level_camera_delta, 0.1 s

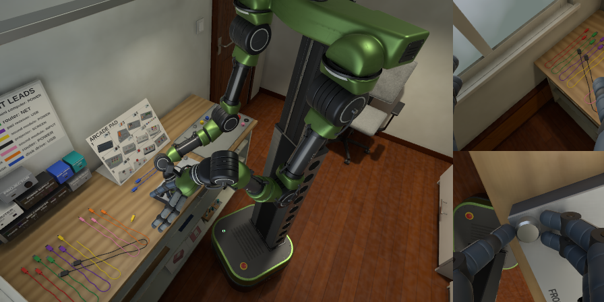R -176 1123 737, -2 100 0, -75 -1 66, 24, tips 0 -22 145, 12 20 146, -12 19 146. L -153 662 406, -72 53 -45, -31 34 89, 126, tips 0 75 145, 12 -75 147, -12 -74 146. Base. Camera 1184, 5 72 70, 100 -7 0

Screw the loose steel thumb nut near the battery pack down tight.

R501499500501425498503t500500500i500501500m500503500 L500500500500500500500t500499500i500500500m500500500 B500500500
